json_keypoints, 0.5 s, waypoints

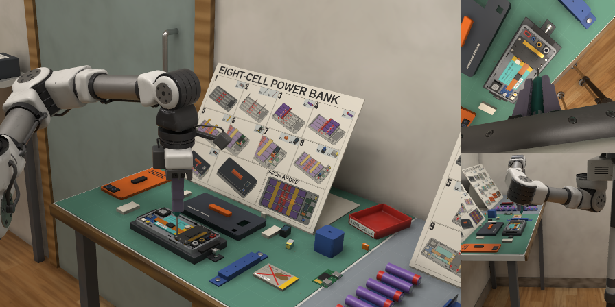R 593 -27 953, 0 0 -100, -41 -91 0, 14. Base. Camera 132 -912 1466, 51 77 -38, 84 -53 3
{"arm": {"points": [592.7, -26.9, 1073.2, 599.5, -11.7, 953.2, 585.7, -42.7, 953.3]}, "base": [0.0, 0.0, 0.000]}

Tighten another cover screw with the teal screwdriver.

{"arm": {"points": [591.8, -26.0, 1077.5, 585.6, -18.1, 957.5, 598.1, -33.7, 957.5]}, "base": [-0.7, 0.0, 0.000]}
